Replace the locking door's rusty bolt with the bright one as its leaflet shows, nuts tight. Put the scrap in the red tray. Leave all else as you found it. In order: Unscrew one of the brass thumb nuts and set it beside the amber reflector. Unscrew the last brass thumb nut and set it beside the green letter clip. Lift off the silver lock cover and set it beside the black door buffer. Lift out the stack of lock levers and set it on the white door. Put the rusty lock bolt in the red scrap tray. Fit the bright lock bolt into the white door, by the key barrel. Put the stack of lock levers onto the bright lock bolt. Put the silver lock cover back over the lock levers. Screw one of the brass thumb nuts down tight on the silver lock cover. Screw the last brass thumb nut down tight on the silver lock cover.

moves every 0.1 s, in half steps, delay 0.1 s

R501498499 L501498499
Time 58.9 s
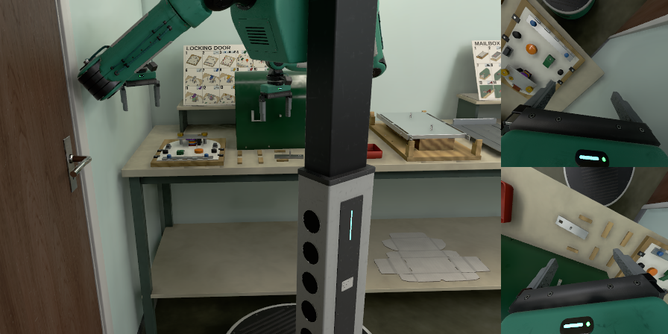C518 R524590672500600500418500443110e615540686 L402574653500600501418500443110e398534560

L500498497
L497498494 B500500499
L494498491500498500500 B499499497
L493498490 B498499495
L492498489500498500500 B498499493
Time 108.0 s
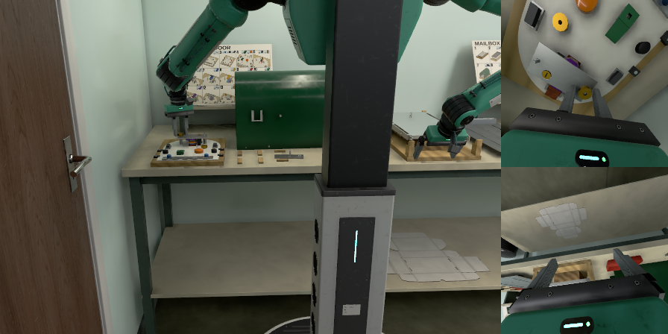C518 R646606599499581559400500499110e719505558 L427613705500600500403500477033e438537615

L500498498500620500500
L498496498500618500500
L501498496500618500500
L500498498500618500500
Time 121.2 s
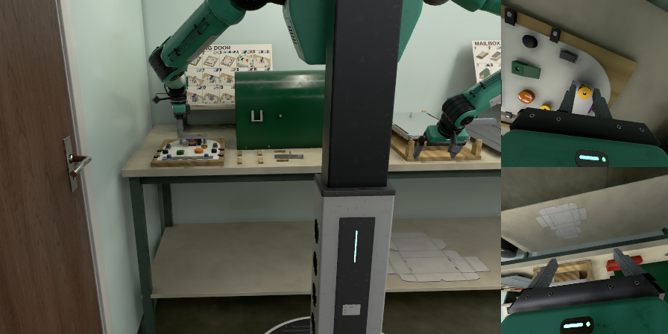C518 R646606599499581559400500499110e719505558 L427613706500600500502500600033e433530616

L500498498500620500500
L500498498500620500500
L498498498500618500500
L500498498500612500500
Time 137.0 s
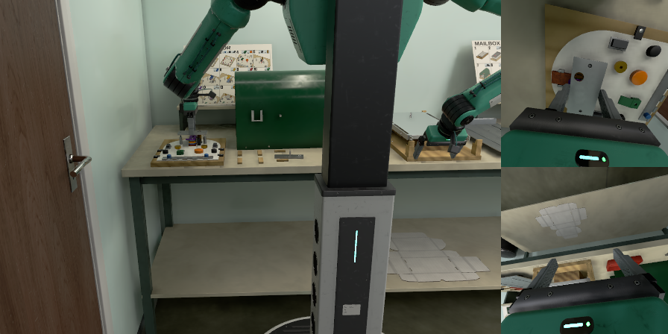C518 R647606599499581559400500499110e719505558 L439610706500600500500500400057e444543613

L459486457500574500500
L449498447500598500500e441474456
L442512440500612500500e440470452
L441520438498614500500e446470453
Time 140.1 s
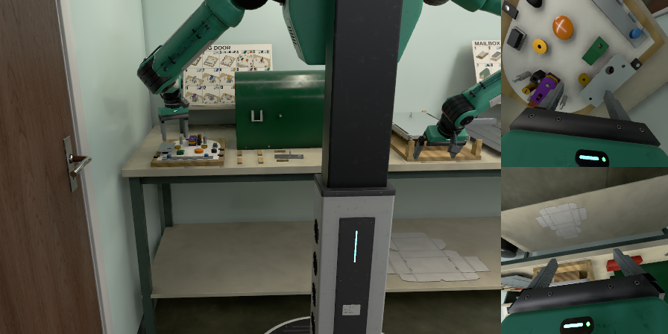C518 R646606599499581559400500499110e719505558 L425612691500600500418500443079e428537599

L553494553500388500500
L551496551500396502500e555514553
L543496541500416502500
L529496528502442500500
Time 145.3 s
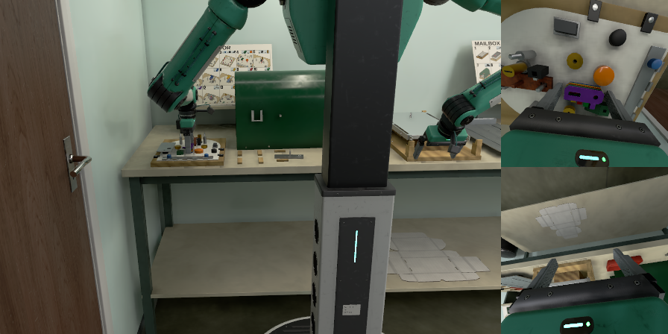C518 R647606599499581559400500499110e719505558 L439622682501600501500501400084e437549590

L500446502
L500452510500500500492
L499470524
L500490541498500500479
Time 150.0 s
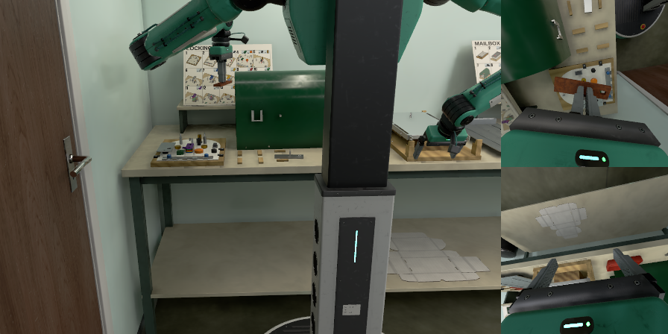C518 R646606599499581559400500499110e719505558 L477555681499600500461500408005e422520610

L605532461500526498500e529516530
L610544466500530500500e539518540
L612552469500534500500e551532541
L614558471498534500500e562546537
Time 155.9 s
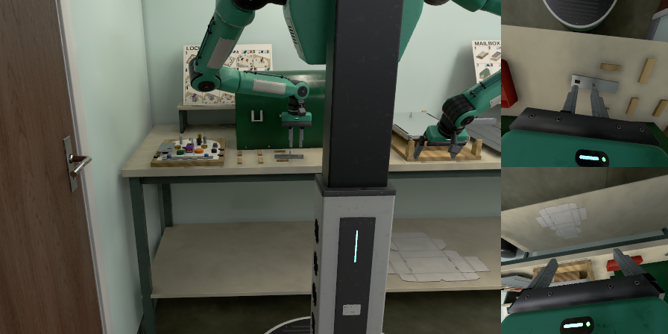C518 R647606598499581559400500499110e719505558 L541617669500600500400500508025e459541629

hold
hold
hold
hold
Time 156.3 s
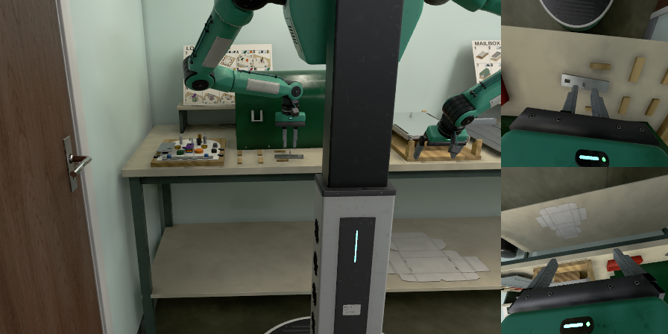C518 R647606599499581559400500499110e719505558 L537617669500600500400500509025e456540627

hold
L500510500
L502520502
L502528500500502500500
L500528498
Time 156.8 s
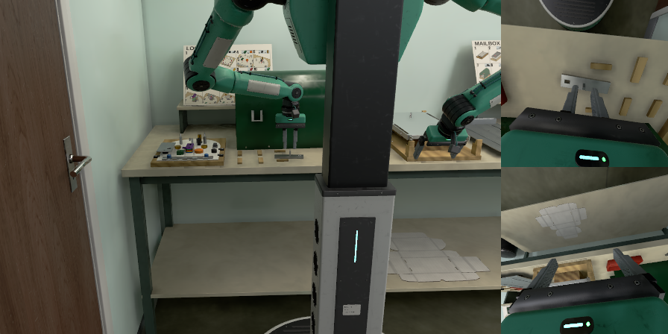C518 R647606599499581559400500499110e719505558 L537619669500600500400500509025e457541627

L498524498
L496518499
L498512500
hold
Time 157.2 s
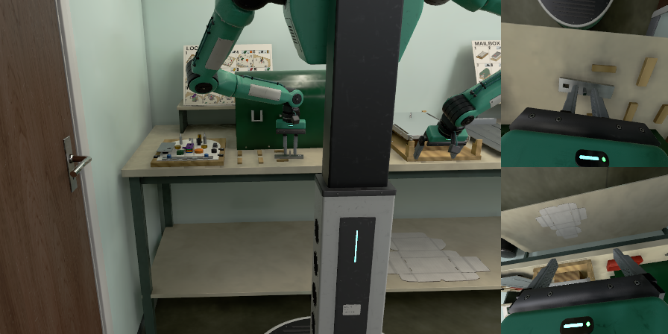C518 R647606599499581559400500499110e719505558 L538624669500600500400500510025e459542626

hold
L498498498500500500475
hold
hold
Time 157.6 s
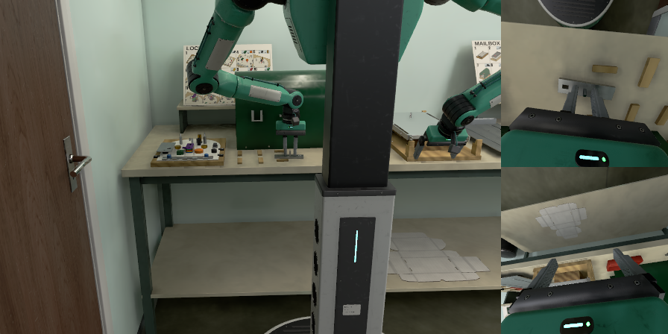C518 R647606599499581559400500499110e719505558 L538625669500600500400500510022e459543626

hold
hold
hold
L498492498
L494484497
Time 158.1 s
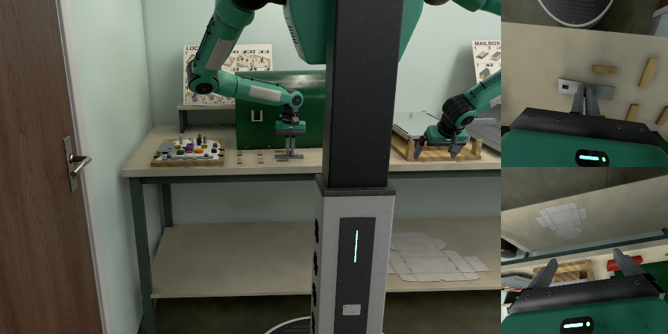C518 R647606599499581559400500499110e719505558 L538625669500600500400500510005e459543626

L479474494502506500500
L456470485500514500500
L423472479500524500500
L395478475500532500500e411454475
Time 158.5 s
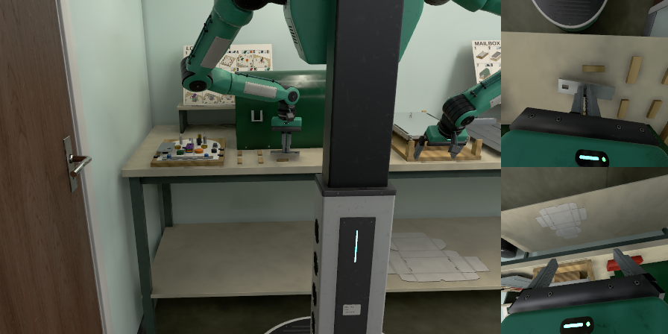C518 R647606599499581559400500499110e719505558 L532620667500600500401500517005e454540625

L380482479498538500500e404444469
L375480484498542500500e409440464
L374476498498544500500e417438464
L376476511500544500500e429438468
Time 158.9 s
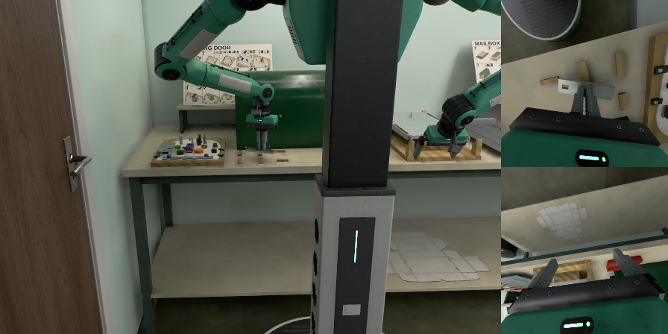C518 R647606599499581559400500499110e719505558 L507616664500600500410500544005e435530619

L379474523500548500500e440440474
L381472534500552500500e451444478
L384474543500552500500e463450483
L385474547500552500500e470456486
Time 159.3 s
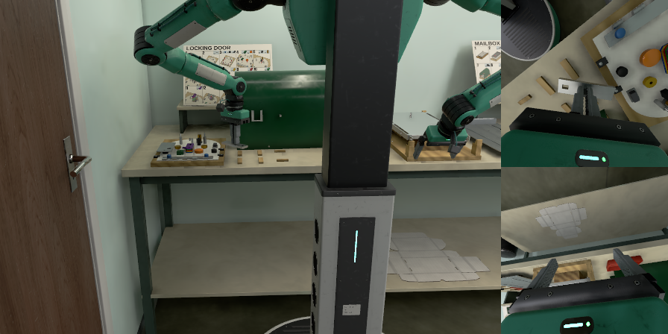C518 R647606599499581559400500499110e719505558 L482612670501600500431500572005e422517612

L388472552500552502500e477460492
L393474557500548502500
L408476564502542500500
L425480569502536500500
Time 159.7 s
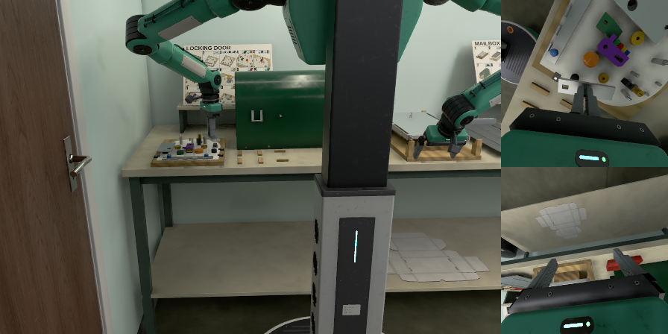C518 R646606599499581559400500499110e719505558 L459607681500600499460501592005e417509610

L442488570502528502500
L451496572500522502500
L455502577500528500500
L453504583502536500500
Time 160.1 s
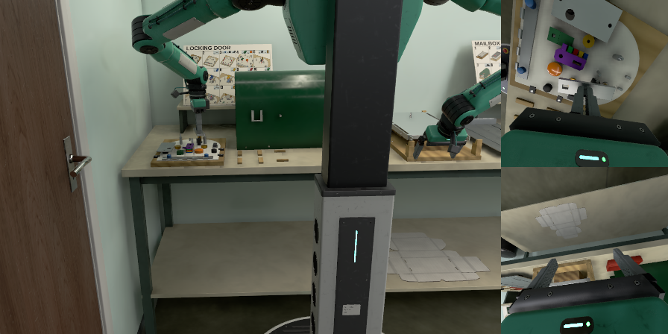C518 R646606599499581559400500499110e719505558 L446606699500600499483501599005e422510619

L460504568502530500500
L474502548502520502500
L488500522502510502500
L497498506
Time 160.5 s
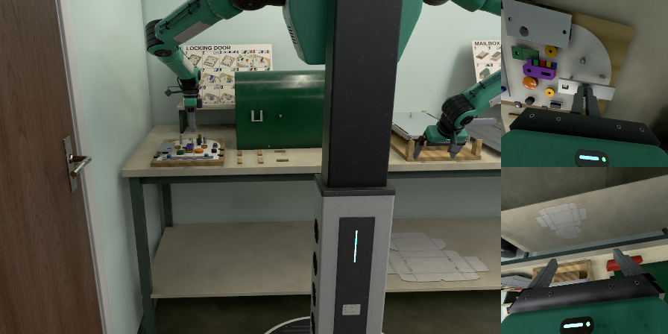C518 R646606599499581559400500499110e719505558 L440607710500600500499500600005e430512626

hold
hold
L500496498
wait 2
L502496498
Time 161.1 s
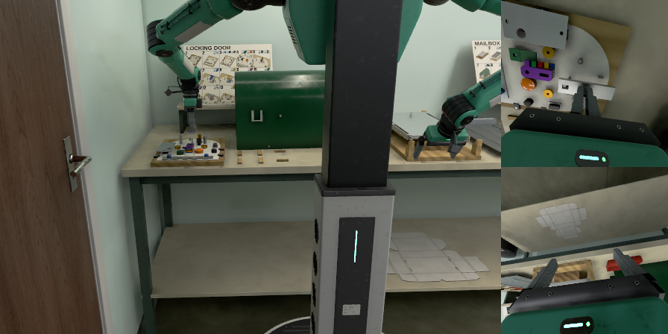C518 R646606599499581559400500499110e719505558 L439607710499600500499500600005e430512626

hold
hold
hold
L500500498500502498500
L502504498e507500507
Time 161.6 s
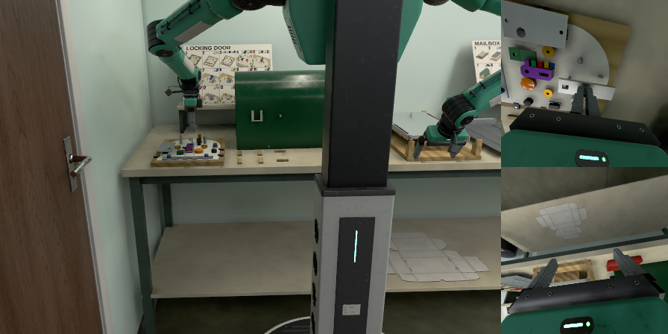C518 R646606599499581559400500499110e719505558 L440607710500600500500500600005e430512626

L502508498e508500510
L502508498
L500508498
L501508496500502500500
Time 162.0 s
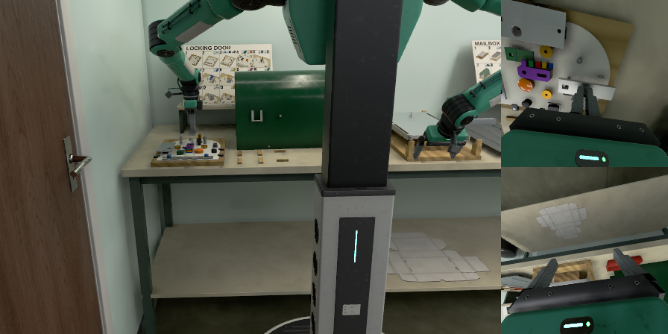C518 R646606599499581559400500499110e719505558 L440610710500600500500500600005e431513627

L500508498
L500508498
L502508498
L500508498
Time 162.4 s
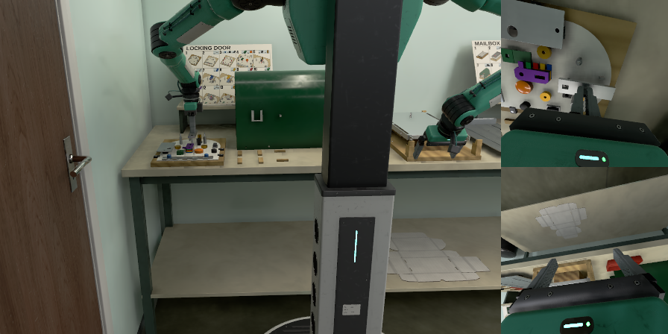C518 R646606599499581559400500499110e719505558 L440612710500600500501500600005e432514628

L500508498
L500508498
L501510496
L501508496
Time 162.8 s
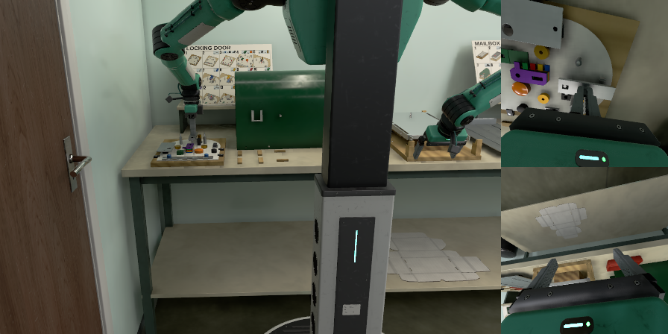C518 R646606599499581559400500499110e719505558 L440615710500600500501500600005e433516628

L500508498
L500508498
L500508498
L500508498
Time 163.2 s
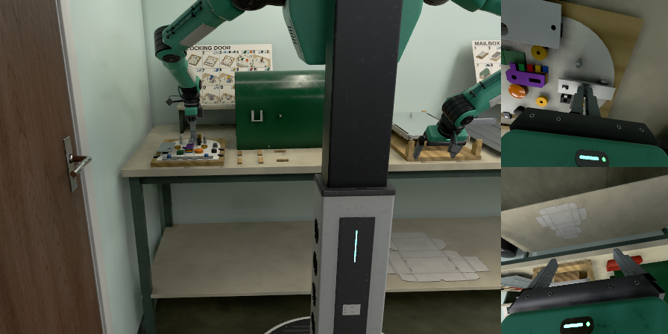C518 R646606599499581559400500499110e719505558 L440617710500600500501500600005e435517629

L500508498
L500508498
L500506498
L500504498
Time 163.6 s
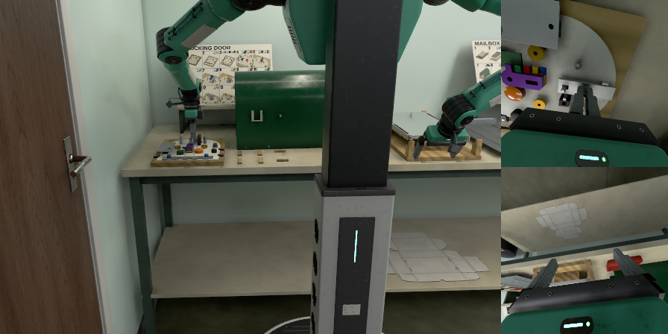C518 R646606599499581559400500499110e719505558 L440619710500600500501500600005e436518629

hold
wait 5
L501496496
hold
hold
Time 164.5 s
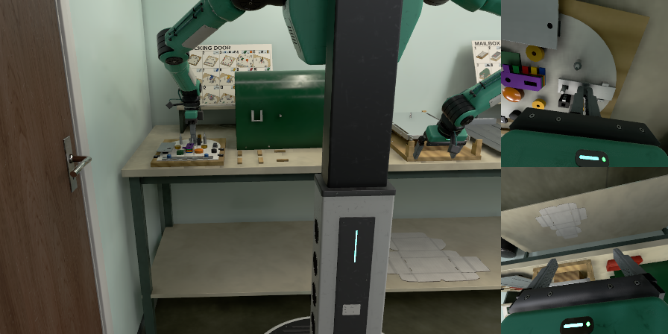C518 R646606599499581559400500499110e719505558 L440620710500600500501500600005e436519629

hold
L500498498500500500520
hold
hold
hold
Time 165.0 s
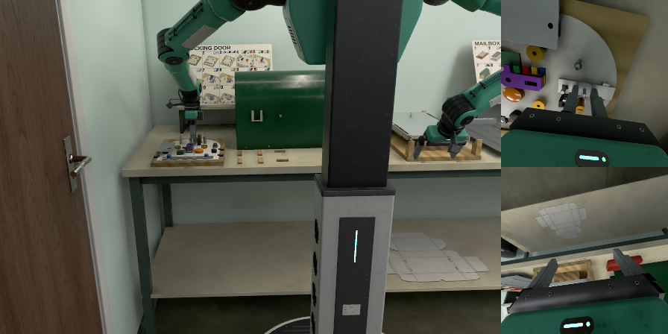C518 R646606599499581559400500499110e719505558 L440620710500600500501500600025e436519629

L498494498
L498486498
L498476498
L500470498
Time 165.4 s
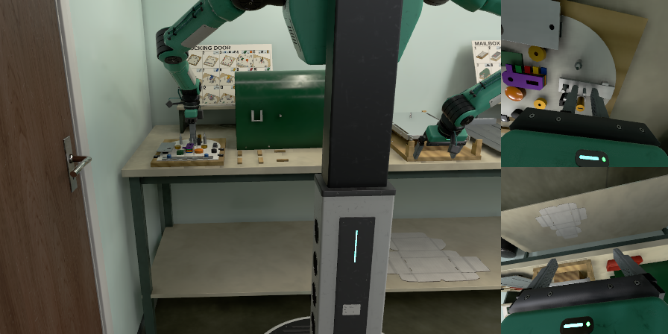C518 R646606599499581559400500499110e719505558 L440618710500600500501500600025e436518629

L500468488500500500509
L500470469
L499478445500500500525
L497488422e443474446
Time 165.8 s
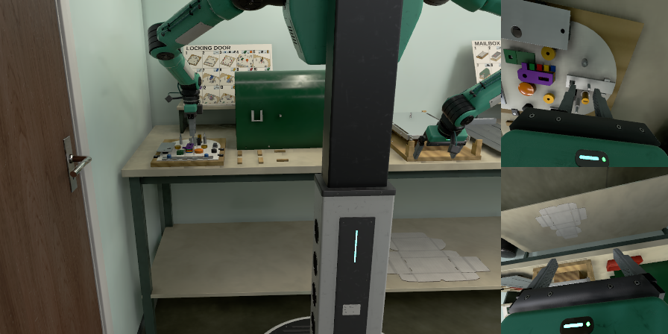C518 R647606599499581559400500499110e719505558 L440612705500600500501500600055e427514623

L497496410500498500529
L498504408
L499510420
L498512436
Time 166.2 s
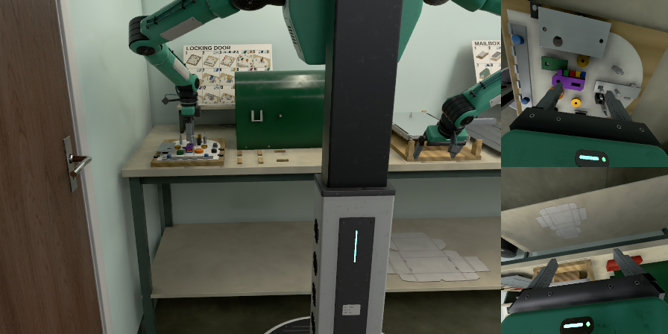C518 R646606598499581559400500499110e719505558 L439613687500600500500500600084e417509610

L500510457
L500504478
hold
hold
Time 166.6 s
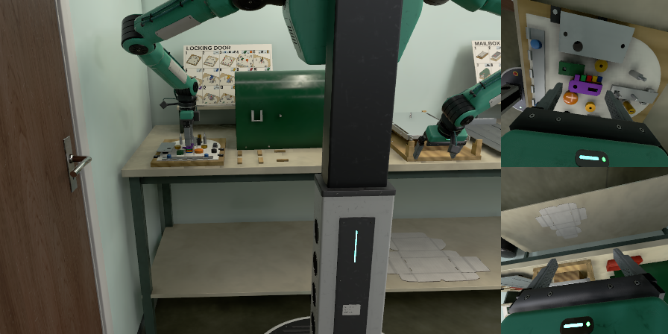C518 R646606599499581559400500499110e719505558 L439614681500600500500500600084e415509607

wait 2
L500512500
L502528500
L502536500500502500500
L500532500
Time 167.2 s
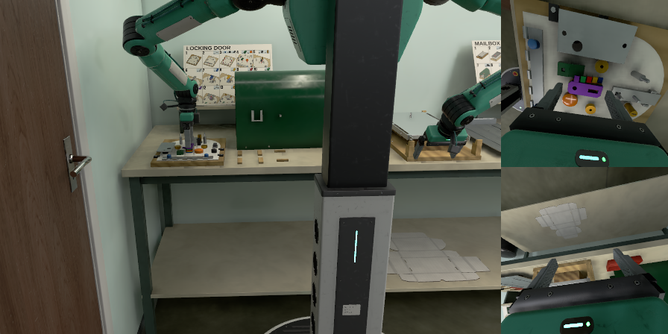C518 R646606598499581559400500499110e719505558 L439617682500600500500500600084e416510608

L500520498
hold
L500498498
L500498498500500500474
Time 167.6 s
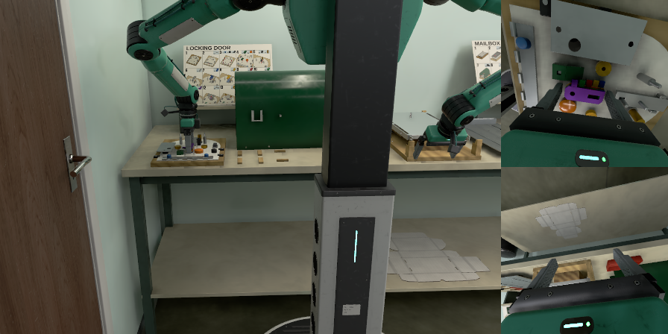C518 R646606599499581559400500499110e719505558 L439622682500600500501500600084e418513609

hold
hold
hold
hold
hold
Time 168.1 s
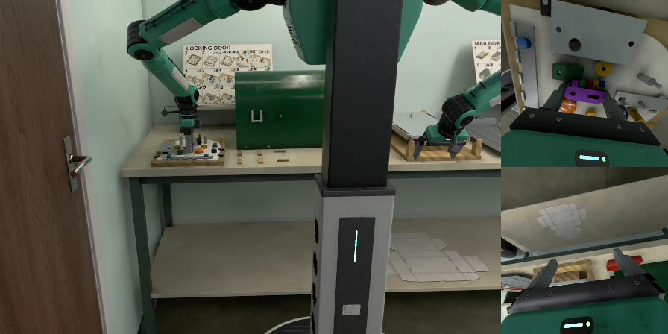C518 R646606599499581559400500499110e719505558 L439622682500600500501500600069e418513609

L500478498
L500458498
L499446504e485468495
L502448513
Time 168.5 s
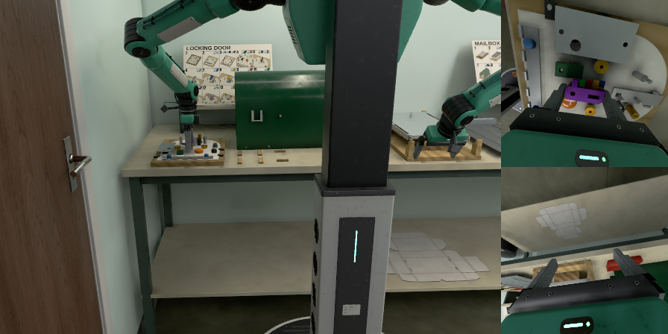C518 R646606599499581559400500499110e719505558 L439615682500600500501500600069e415509608

L501466535
L503486556
L503494578
L503488590502498500500
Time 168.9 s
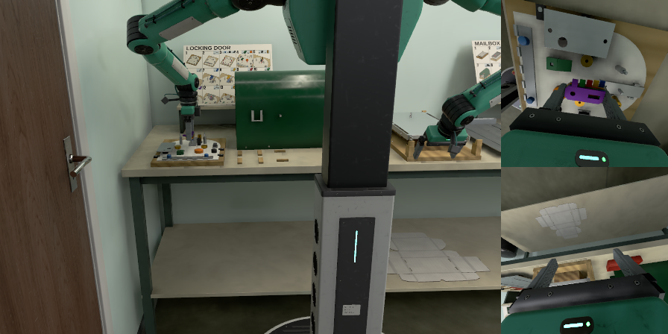C518 R646606598499581559400500499110e719505558 L440611691500600499501501600069e417509612

L503490578502498500500
L502496553
L499498526
hold
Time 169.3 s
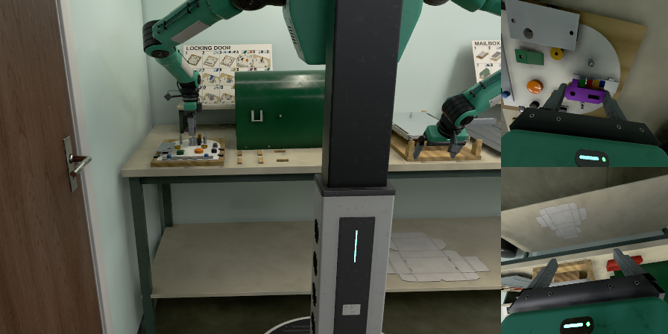C518 R647606599499581559400500499110e719505558 L440610706500600500500500600069e428513623

hold
L501498496
L500500498
L500504498
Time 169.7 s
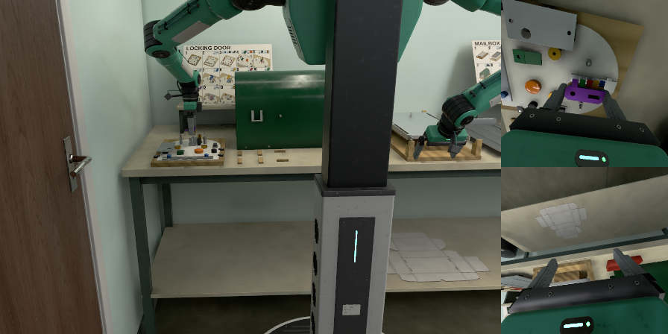C518 R646606598499581559400500499110e719505558 L440610706500600500500500600069e428513623

L500506498
L500508498
L500508498
L500510498
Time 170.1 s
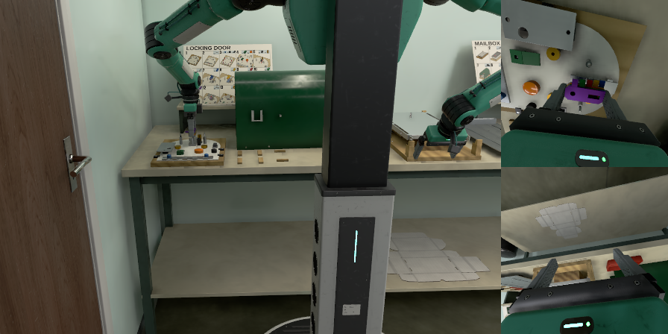C518 R646606599499581559400500499110e719505558 L440613706500600500500500600069e429514624

L500510498
L500510498
L500508498
L500508498
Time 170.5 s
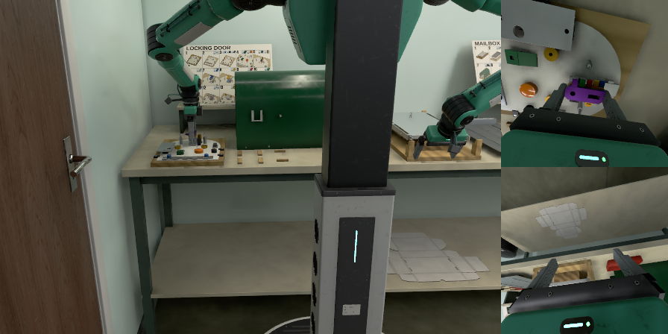C518 R646606599499581559400500499110e719505558 L440615706500600500500500600069e430515624

L500510498
L501510496
L500508498
L500508498e509500508
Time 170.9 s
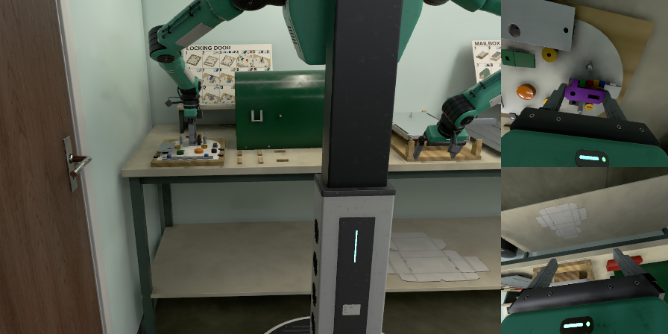C518 R646606599499581559400500499110e719505558 L440618706500600500500500600069e431517625

L500510498
L500506498
L500506498
hold
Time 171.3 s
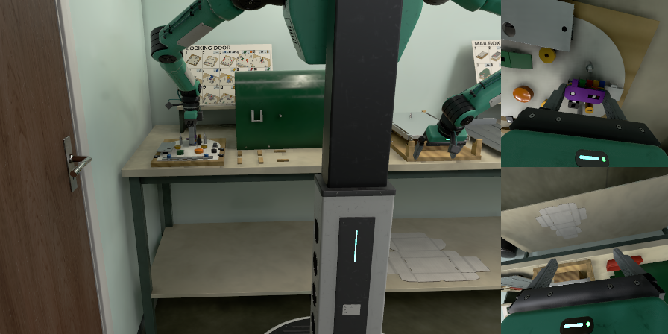C518 R646606599499581559400500499110e719505558 L440620706500600500500500600069e432517626

hold
L500498498502500500515
hold
hold
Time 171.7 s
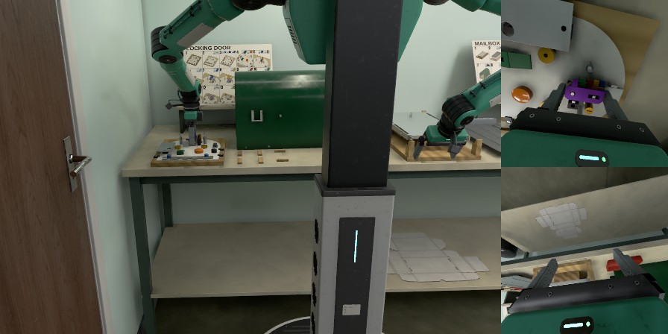C518 R646606599499581559400500499110e719505558 L440620706500600500500500600083e432517626

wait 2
L498484498
L498464498
L495446493500494500500
L492440486500484500495
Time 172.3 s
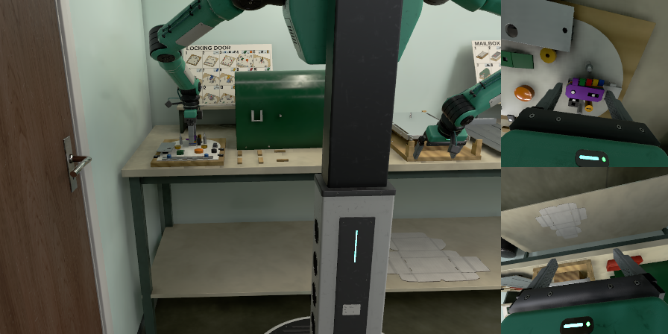C518 R647606599499581559400500499110e719505558 L440617706500600501500499600084e430516625

L478452475500460500500
L466474463498428500495
L456496453498418500500e470488468
L455506450500428500500
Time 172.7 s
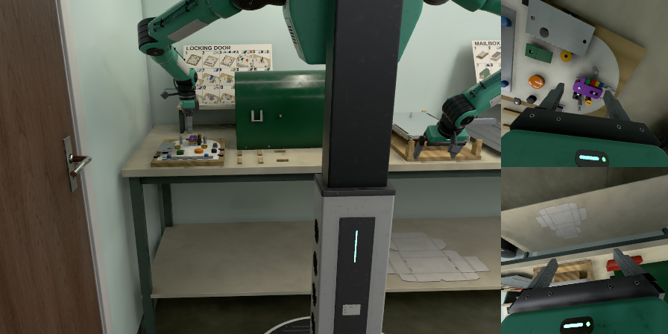C518 R647606599499581559400500499110e719505558 L436608701500600500471500596078e423511619

L454512452500428500500
L455516450500410500496
L455518450500398500500
L451520446500396500500e480496466
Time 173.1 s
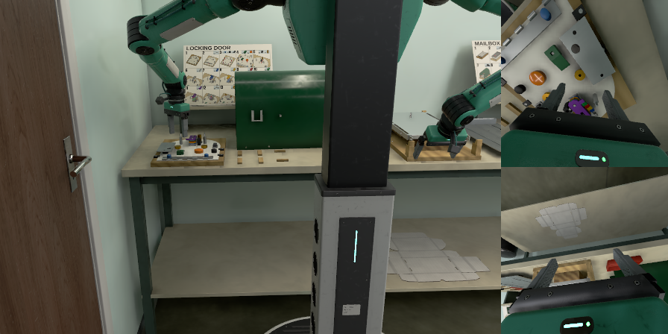C518 R646606599499581559400500499110e719505558 L425611690500600500417500556074e416510609

L456518453500414500500
L466514465502436500500
L482508478500462500500
L494500491500484500500
